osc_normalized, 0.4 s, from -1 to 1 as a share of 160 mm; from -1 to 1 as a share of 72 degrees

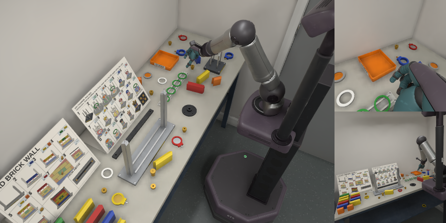R 572 -129 151, 39 28 -88, 60 -80 1, 43, tips 15 7 125, 15 87 125, 6 44 75, -10 41 66, -22 39 60. Base. Camera 1 1083 1258, 32 -56 -76, -86 -50 0

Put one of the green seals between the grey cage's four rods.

[0.061, -0.032, -0.184, 0.045, -0.045, 0.207, 0.11, 0.000, 0.000, 0.000, 0.000, 0.000, 0.000, 0.000, 0.000, 0.000, 0.000, 0.000, 0.000, 0.000, 0.000, 0.000, 0.000, 0.000, 0.000]
